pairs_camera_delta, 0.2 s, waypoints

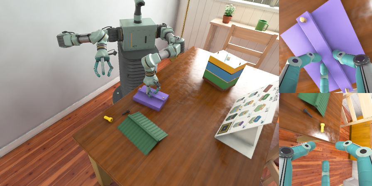R -219 -116 1013, 10 99 -12, -77 0 -64, 50, tips 0 -33 146, 28 17 146, -28 17 146. L 84 2 1121, 11 79 60, -52 57 -64, 23, tips 0 25 146, 12 -11 144, -13 -11 144. Base. Camera 807, 3 -74 -68

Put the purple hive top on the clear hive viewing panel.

R: position x=+0 y=+0 z=+0 rotation rx=+0.0 ry=+0.4 rz=-0.4 grip=+1 thumb thumb_x=+0 thumb_y=-1 thumb_z=+0 index index_x=+1 index_y=+0 index_z=+1 middle middle_x=-1 middle_y=+0 middle_z=+1 | L: position x=+0 y=-9 z=-9 rotation rx=-0.1 ry=+0.3 rz=-0.4 grip=-14 thumb thumb_x=+0 thumb_y=-13 thumb_z=-5 index index_x=+2 index_y=+12 index_z=-1 middle middle_x=-3 middle_y=+10 middle_z=+0 | base forward=+0 left=+0 turn_left=+0.0
